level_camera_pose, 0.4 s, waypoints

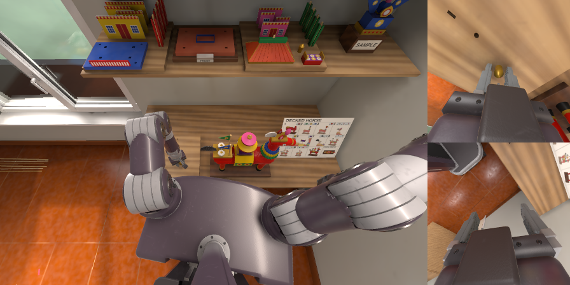R 464 750 137, 1 100 1, 51 -2 86, 94. L -221 1022 373, 0 100 1, 86 0 51, 31. Base. Camera 1071, 0 89 46, 100 0 0
R616687284501600501551498586094 L445755343500600501586500551031 B500500500

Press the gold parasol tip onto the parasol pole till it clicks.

L445755343500600501587500550000
